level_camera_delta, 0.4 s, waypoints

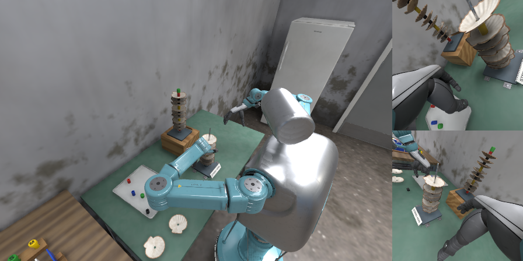R 272 663 938, -4 95 -30, -99 0 15, 96, tips 15 -13 123, 24 106 124, 7 106 125. L -2 750 664, -4 99 -11, 50 -8 -86, 13, tips 16 -26 124, 16 -66 125, 6 -43 74. Base. Camera 930, 2 61 79, 100 -4 0

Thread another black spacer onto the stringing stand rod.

R500500500t500500500i500500500m500500500 L516613403490455526503t500501500i500498500m500500501
